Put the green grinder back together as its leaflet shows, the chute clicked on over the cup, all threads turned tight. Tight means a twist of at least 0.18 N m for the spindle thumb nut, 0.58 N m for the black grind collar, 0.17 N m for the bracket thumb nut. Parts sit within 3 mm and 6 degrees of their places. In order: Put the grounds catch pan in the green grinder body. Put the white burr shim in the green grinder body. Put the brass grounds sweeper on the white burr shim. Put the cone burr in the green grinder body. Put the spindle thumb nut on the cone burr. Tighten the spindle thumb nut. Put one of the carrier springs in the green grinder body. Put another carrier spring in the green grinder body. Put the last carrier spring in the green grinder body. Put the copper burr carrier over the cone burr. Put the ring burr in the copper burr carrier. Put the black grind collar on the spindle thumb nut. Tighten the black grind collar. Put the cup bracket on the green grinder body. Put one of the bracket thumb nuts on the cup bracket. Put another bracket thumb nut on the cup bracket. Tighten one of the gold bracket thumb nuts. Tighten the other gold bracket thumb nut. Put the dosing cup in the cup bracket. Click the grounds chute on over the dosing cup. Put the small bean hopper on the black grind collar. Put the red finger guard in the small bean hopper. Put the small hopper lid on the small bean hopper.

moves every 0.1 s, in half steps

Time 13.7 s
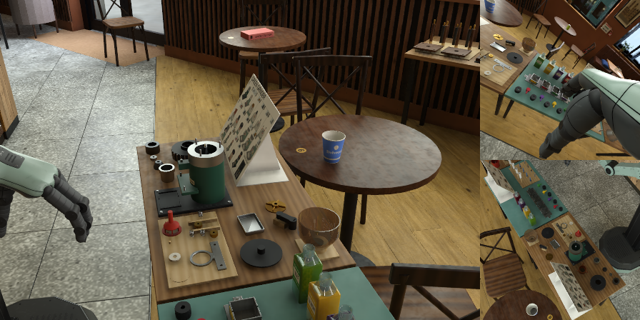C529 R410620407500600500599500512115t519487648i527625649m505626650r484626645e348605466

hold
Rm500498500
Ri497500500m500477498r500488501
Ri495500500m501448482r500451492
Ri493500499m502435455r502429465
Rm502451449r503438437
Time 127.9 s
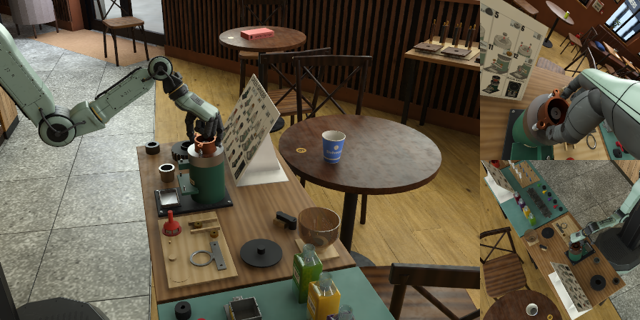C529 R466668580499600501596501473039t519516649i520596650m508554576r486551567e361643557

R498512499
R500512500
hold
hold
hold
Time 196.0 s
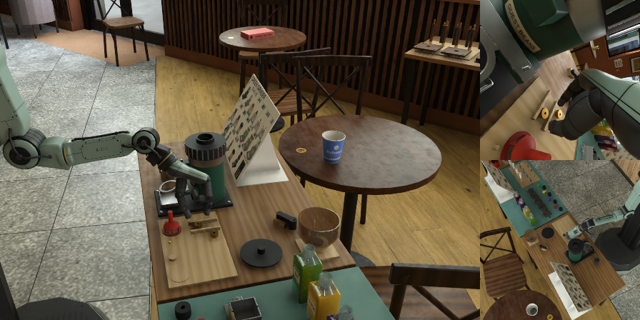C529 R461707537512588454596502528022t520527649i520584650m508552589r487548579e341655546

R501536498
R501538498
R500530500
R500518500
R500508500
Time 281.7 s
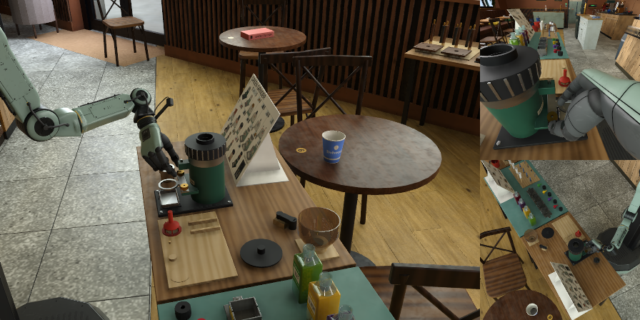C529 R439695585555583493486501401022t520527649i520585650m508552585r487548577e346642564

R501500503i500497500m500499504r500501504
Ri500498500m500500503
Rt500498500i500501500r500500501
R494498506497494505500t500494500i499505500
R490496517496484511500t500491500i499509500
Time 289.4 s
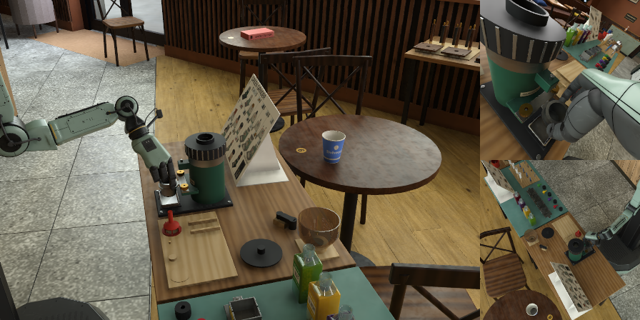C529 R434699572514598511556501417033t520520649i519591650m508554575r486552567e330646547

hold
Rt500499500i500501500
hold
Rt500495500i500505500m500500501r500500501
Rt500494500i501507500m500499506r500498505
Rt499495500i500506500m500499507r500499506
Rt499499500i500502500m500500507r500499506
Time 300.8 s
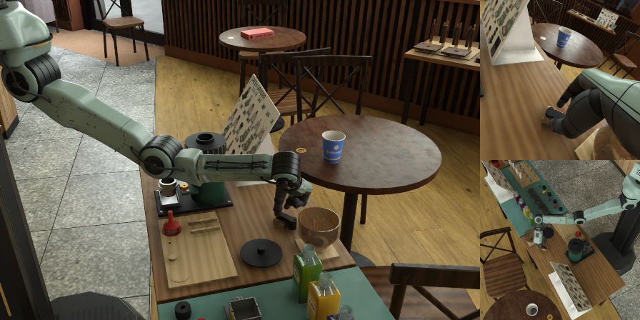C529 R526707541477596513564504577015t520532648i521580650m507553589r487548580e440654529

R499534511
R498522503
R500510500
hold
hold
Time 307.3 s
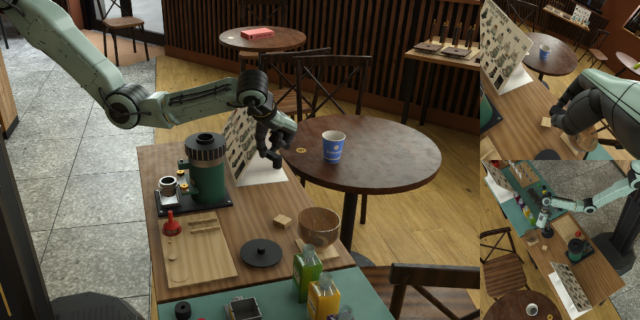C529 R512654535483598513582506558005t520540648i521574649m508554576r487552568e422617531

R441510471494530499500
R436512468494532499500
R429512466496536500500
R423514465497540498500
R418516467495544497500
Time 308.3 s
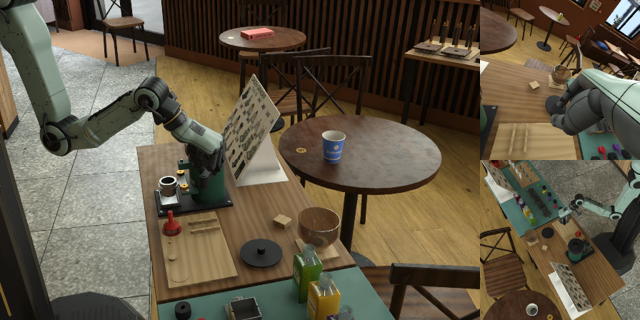C529 R470662525503599513596501473005t520540648i521574649m508554576r487552568e369645546

R433522545501556498500
R443518555502552497500
R454516561502546497500
R461516563502542497500
R468516564504538498500
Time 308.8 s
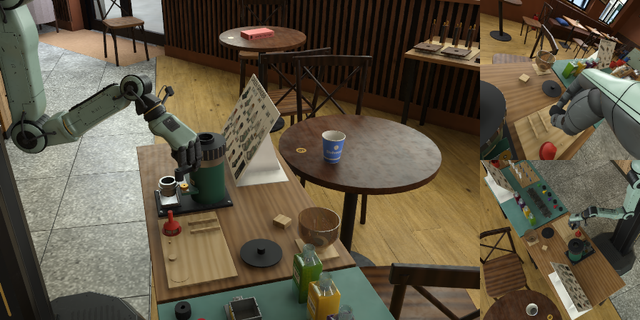C529 R456667541512599511574498432005t520540648i521574649m508554576r487552568e346646552

R471514566505536499500
R472512569505534499500
R473514572506534497500
R474514573508536498500
R473514575507536500500
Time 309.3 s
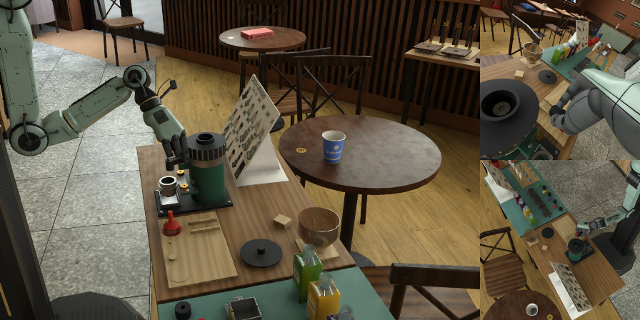C529 R449670560520597510546500411005t520540648i521574649m508554576r487552568e344646548

R474514577510536499500
R475516576510536499500
R484522553508524502500
R493526524505510503500
R497518505
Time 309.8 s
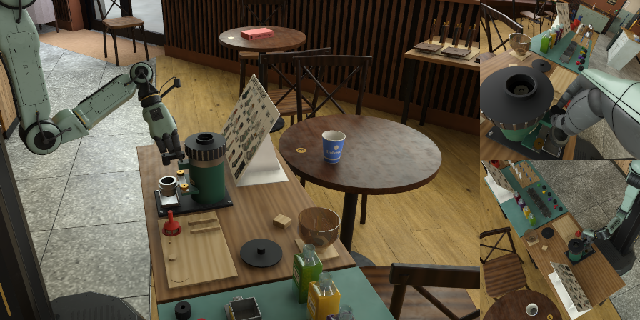C529 R445675574525596510525504403005t520540648i521574649m508554576r487552568e351646550

hold
R500500500
hold
hold
hold
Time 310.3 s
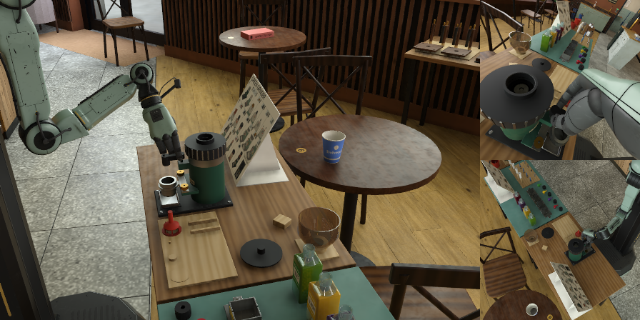C529 R444676574524596511526505403005t520540648i521574649m508554576r487552568e351646550

R500504504497498501500
R499508509496496502500
R500512507496496502500
R501512503
R499508502499498502500
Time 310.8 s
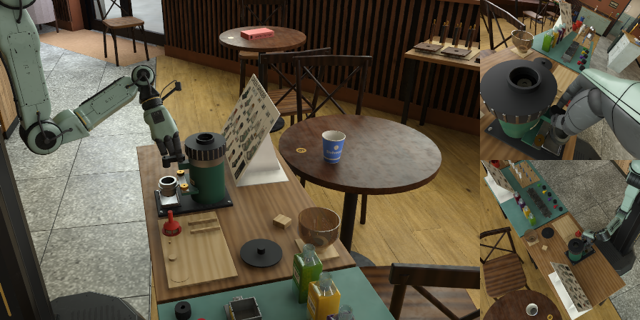C529 R444678575522597509528503404005t520540648i521574649m508554576r487552568e352646550

hold
hold
hold
R502504501
R500508500
hold
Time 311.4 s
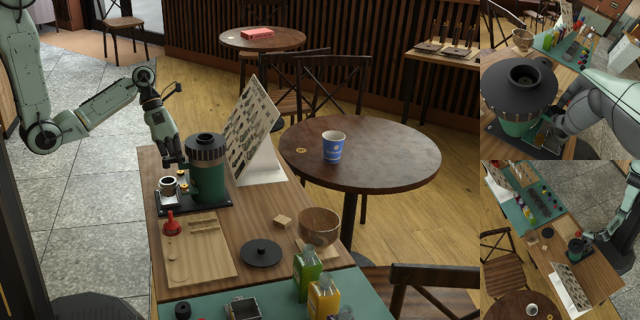C529 R444679575522597509528503404005t520540648i521574649m508554576r487552568e351646550

R500500500
hold
Rt503530487
R500500500
R500504500
R500508500
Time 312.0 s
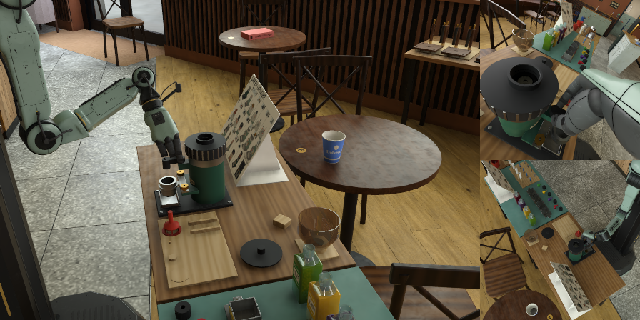C529 R444680575522597509528503404004t520541648i521574649m508554576r487552568e351646550

R500510500
R500512500
R500514500500500500500
R500516500
R500518500
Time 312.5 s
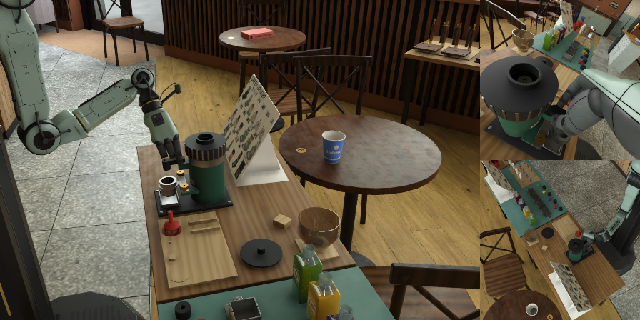C529 R444680575523597509528502404004t520541647i521574649m508554576r487552568e351646550

hold
R500518500
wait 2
R500506500
R500496500
R500496500
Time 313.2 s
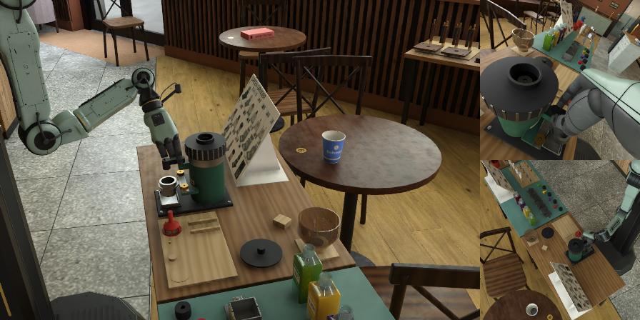C529 R444680575522597509528502404004t520540647i521574649m508554576r487552568e351646550

R500496500
hold
hold
Rt502516495i503484495
Rt500501500i500499500
R500496500t500499500i500501500
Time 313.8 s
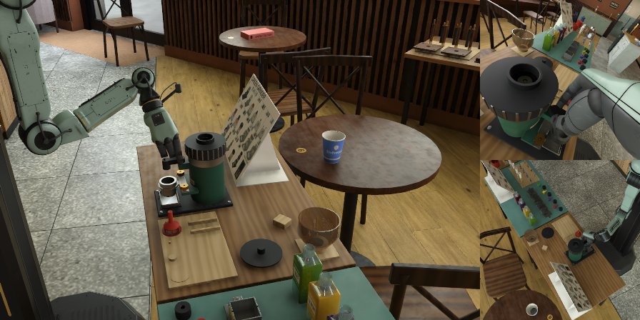C529 R444680575522597509528502404007t520539648i521576650m508554576r487552568e351646550

hold
Rt500500499i500500499
Rt500500499i500500499
Rt500498500i499502500
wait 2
Rt500497500m500500502r500498504
Rt500497501m500498508r500499506
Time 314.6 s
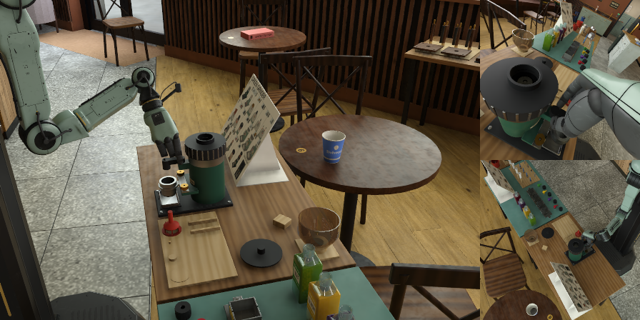C529 R444679575522597509528503404011t519536648i520579650m508554576r487552568e351646550

Rt500497501m500499506r500499506
R500490500m500499509r500499506
R500474500m500500506r500498505
R500466500i500501500m500500506r500498505
R500470500
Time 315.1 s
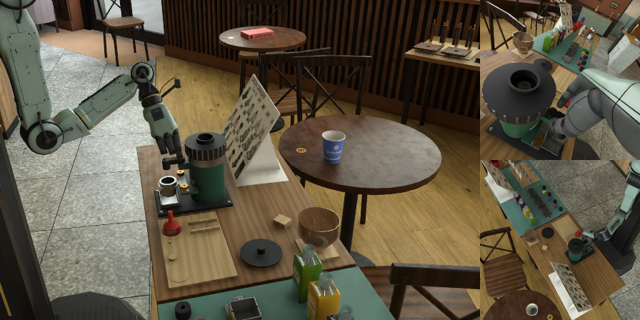C529 R444675575522597509528503404014t519533649i520579650m508552587r487549578e352646551

R500478500m500500503
Rr500500501
Ri500499500
hold
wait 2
Ri500501500
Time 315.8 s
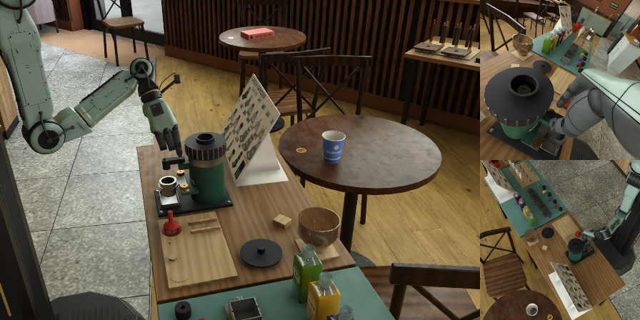C529 R444672575522597509528503404014t519533649i521580650m508552590r487548580e353646551

Rt500491502i499512501m500502505r500500501
Rt500467501i499538496m498515526r499501515
Rt499442492i500559486m496555545r497529546
Rt498439481i506560477m496586535r495582551
Rt499456479i508539481m499582513r497602527
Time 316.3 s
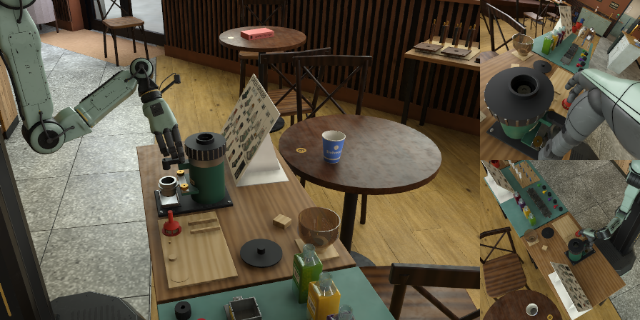C529 R444672575522597509528503404115t518472640i523644634m504617637r483596635e353646551

Rt499476482i506519487r500573501
Rt502490490m501522493r502537487
Rm501511495r501513492
hold
R503498499t500502501i500499502m500500502r500500501
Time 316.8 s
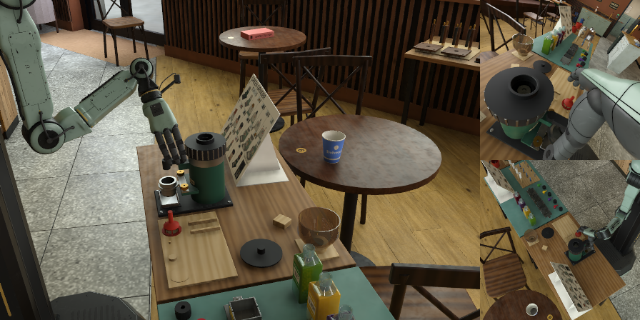C529 R444672575522597509528503404115t520456626i527655626m505655627r484656622e353646551

R517490491497492501500t500506504i500495505m500494506r500494506
R534480480495482501500t500508508i500492508m500490509r500490510
R559470465491470504500t500511509i501489509m500489509r500489510
R581462452488460505500t500512509i501489509m500489509r500489509
R595458444488456505500t500511507i500488509m500489508r500489508
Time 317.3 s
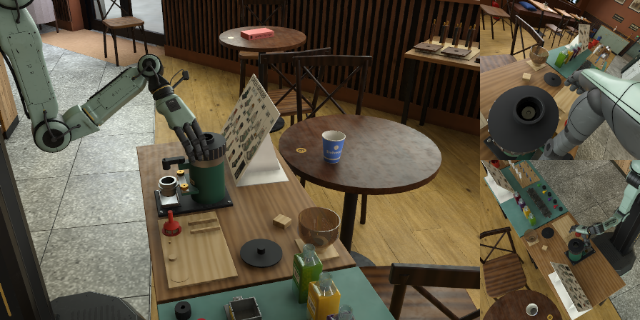C529 R459665566516598508553498415115t519470637i528642638m505641640r484642636e358646554

R601458440488456505500i500490508m500495504r500495504
R605462438488456505500i500496503m500495503r500495503
R610466436490458506500t500502502i500497502
R611470435491462504500t500502502
R612474433494464503500t500499501i500497502r500499501
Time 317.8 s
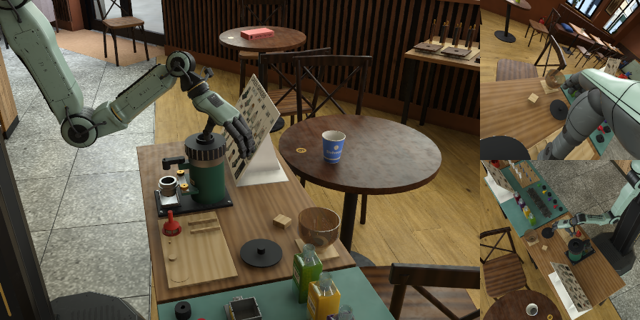C529 R488656549507600504582497443115t520477642i527635644m505634644r484635640e380643555

R612480433494466503500t500506501i500492503m500496501
R612486433495470501500t500498498i500499500m500501500
R612492433496474502500t500501500i500502499m500501500
R612494433496478502500
R605498438497482501500
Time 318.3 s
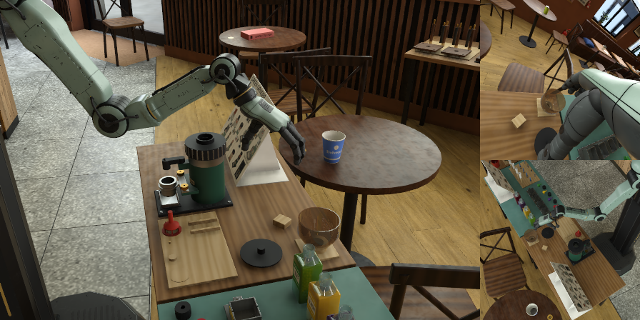C529 R519653530500600501594500466115t519478642i527634644m505634645r484635640e407631546

R595504444498486499500
R585506452499488497500
R575506458499490497500
R569508461498494499500
R566514462498496499500
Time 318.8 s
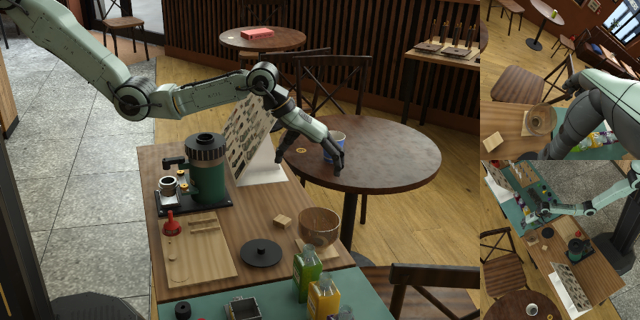C529 R540655517499600500597501475115t519478643i527634644m505634645r484635641e426615538

R554532471499496497500
R541550477
R523550488
R509540496499500497500
R499526502
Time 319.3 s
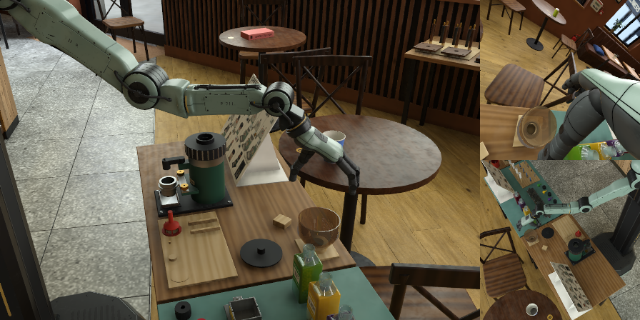C529 R548666513499600500597501477115t519478643i527634644m505634645r484635641e434605534

hold
hold
hold
hold
R500508500e500506500
R500522500e500520500
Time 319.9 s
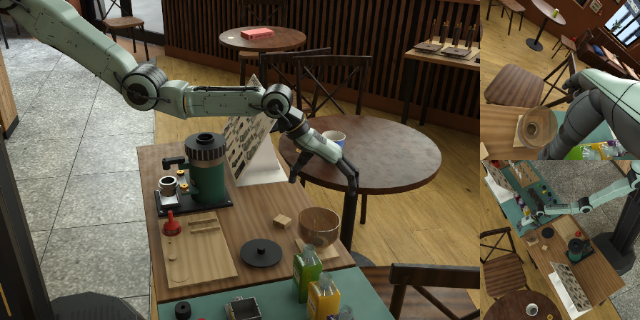C529 R548667513500600500597500477115t519478643i527634644m505634645r484635641e433606534

R500536500e500534500
R500548500e500540500
R500550500e500540500
R500544500e500540500
R500538500e500540500
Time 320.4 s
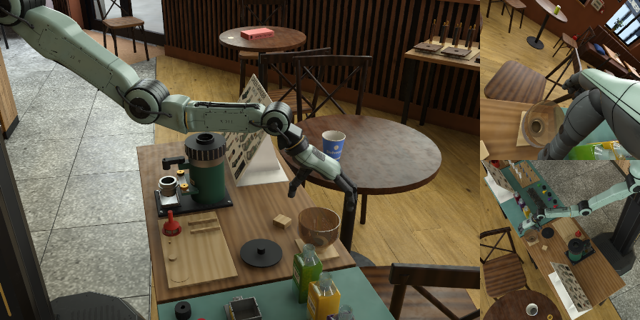C529 R548679513500600500597500477115t519478643i527634644m505634645r484635641e434617534

R500536500e500540500
R500534500e500540500
R500522500e500536500
hold
hold
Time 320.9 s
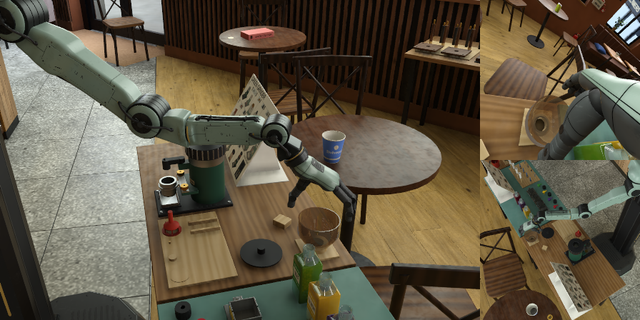C529 R548686513500600500597500477115t519478643i527634644m505634645r484635641e433626534

hold
hold
hold
R500518500
R501534498
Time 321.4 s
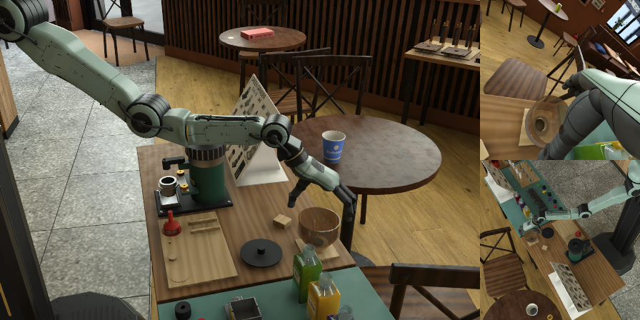C529 R548687513500600500597500477115t519478643i527634644m505634645r484635641e434626534

R499542497
R501540498
R500534500
R499520502
R499510502
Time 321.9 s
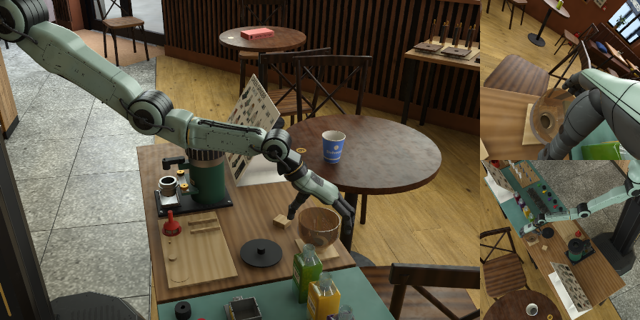C529 R548697513500600500597501477115t519478643i527634644m505634645r484635641e435623534

hold
hold
hold
Rt500502501i500498501m500499501r500498501
Rt500505503i500495503m500495503r500495503
hold
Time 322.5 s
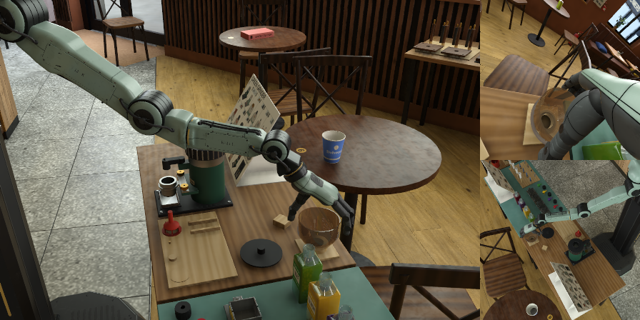C529 R548697513500600500597500477115t519481644i527631646m505632647r484632642e435623534

Rt500505503i500495503m500495503r500495503
Rt500504502i500495503m500495503r500495503
Rt500504502i500495502m500495502r500495502
Rt500505502i500495502m500495501r500495501
Rt500505502i500499500m500495500r500495500
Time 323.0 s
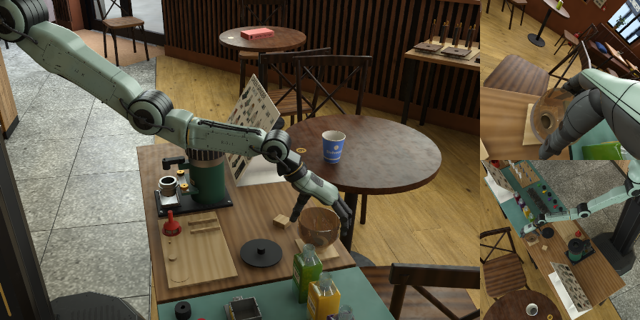C529 R548697513500600500597500477115t519486647i527626649m505624650r484624645e435623534

Rt500501500i500501499m500495500r500495500
Rm500494500r500495500
R500500500t500503501i500499501m500499501r500498500
Rt500510503i500496502m500498501
Rt500517504i500492503m500497501
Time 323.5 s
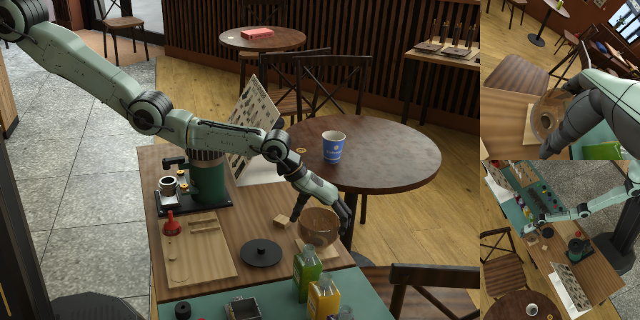C529 R548697513500600500597500477115t519486647i528628648m505622650r484620645e435623534

Rt500517504i499490503
Rm500496500
hold
Rt501516504
hold
R499502497
hold
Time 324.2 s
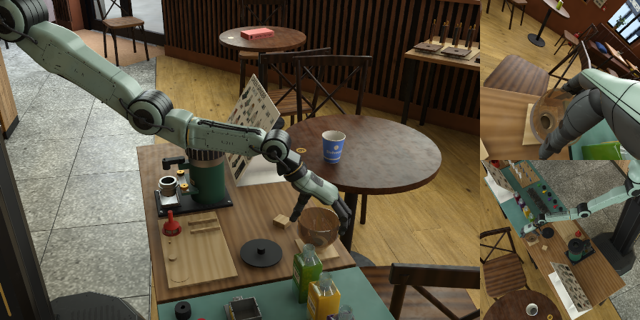C529 R548697513500600500597500477115t519486647i527627648m505621650r484620645e435623534

R498502499
R498494499e497496501
R500482500e498482499
R500464500e498470499
R500450500e497464501
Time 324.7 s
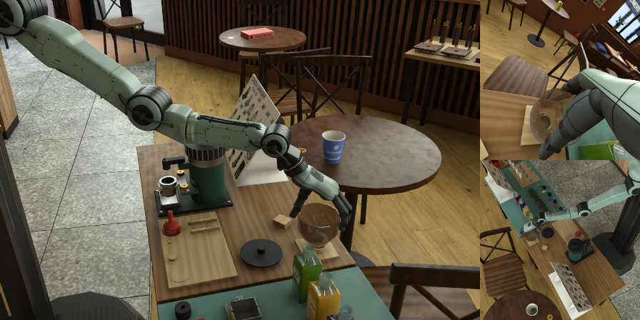C529 R548692512500600500597500477115t519486647i527627649m505621650r484620645e435620534

R501450503e497462501
R501456503e499462502
R499462502e500462500
R500462500e498460499
R500460500e500460500
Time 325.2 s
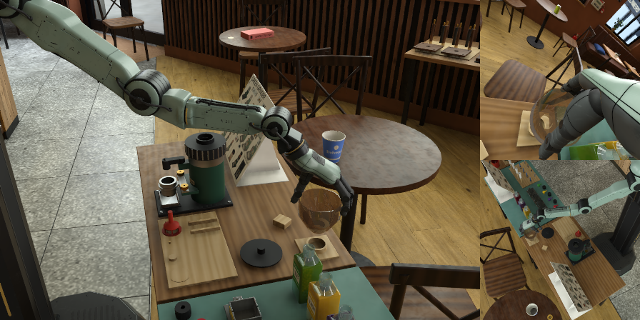C529 R548680513500600500597500477115t519486647i527627649m505621650r484620645e435610534

R500458500e500462500
R500462500e498462499
R500464500e500462500
R500464500e498462499
R500466500e500462500
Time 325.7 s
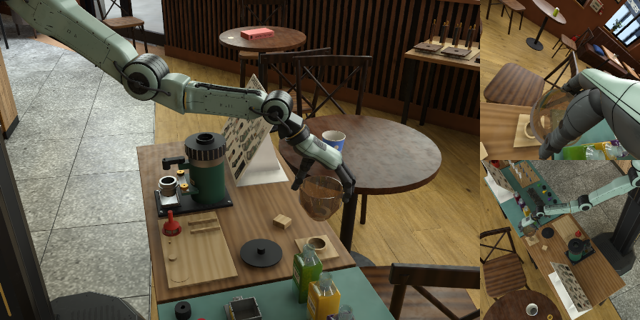C529 R548670513500600500597500477115t519486647i527627649m505621650r484620645e435599534

R500476500e501460498
Rt499518504i500492502m500498500e501474498
hold
hold
R500496500
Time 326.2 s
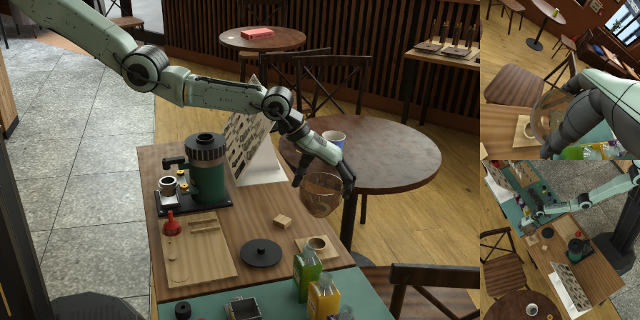C529 R548668513500600500597500477115t518487647i528627649m505621650r484620645e435594534

hold
R496496502t502517504i499492502
R485488514500498500500
R472480525500496500500
R461474533500496500500
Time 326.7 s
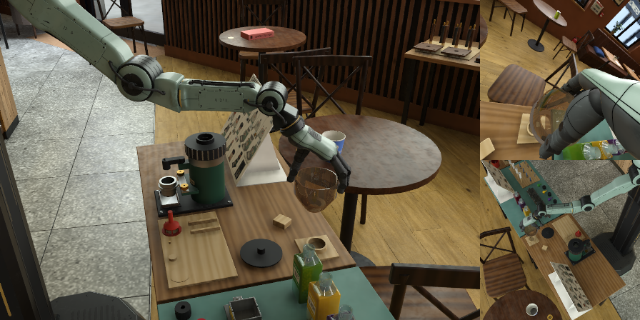C529 R544665516500600500598500479115t519487647i528627649m505620650r484620645e430600536

R454472536500496500500
R452472539500494500500
R447472544502494501500
R438470552501494503500
R432466558501492503500
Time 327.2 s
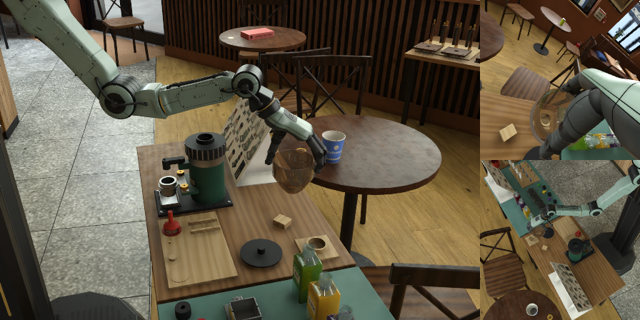C529 R529657529501600500599499484115t519487647i528627649m505620650r484620645e416615542

R424464565501490503500
R416462570501490503500
R411464576501490503500
R410466577501490503500
R409470579501490503500
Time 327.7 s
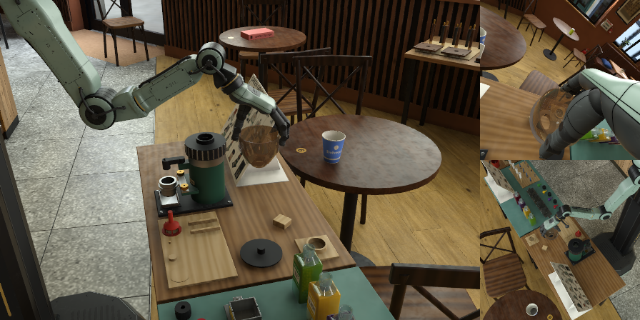C529 R505647549501600500600499493115t519487647i528627649m505620650r484620645e398626549

R408472576501490503500
R407474578501490503500t502518504i498492502
R406476580502490504500
R406480580502490504500
R406482580501490503500
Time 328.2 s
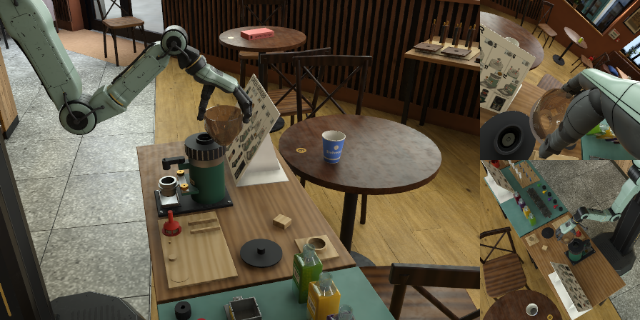C529 R479640570501600500600499502115t520487647i527627648m505620650r484620645e381633555

R413486575500490504500
R425492563500492504500
R452506539501494503500
R480518519
R497514505
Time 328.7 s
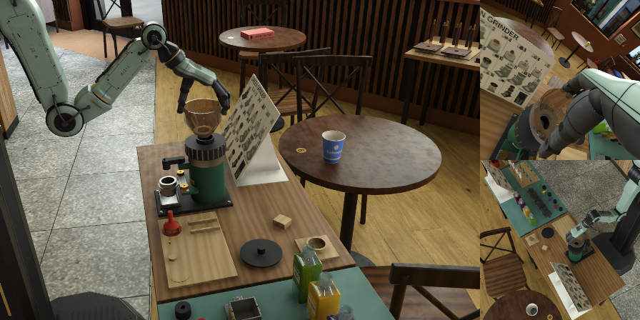C529 R465641582500600499600500507115t520487647i527627648m505620650r484620645e369635556

R500506500
hold
R499500502502500501500t500518504i500492502m501498500
hold
hold
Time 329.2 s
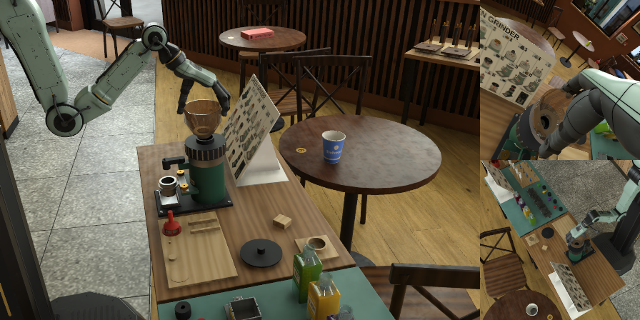C529 R465641582500600500600500507115t519487647i527627649m506620650r484620645e369635556

R503502499498500499500
R503506502496500500500
R502512504
R502514501
R500514500
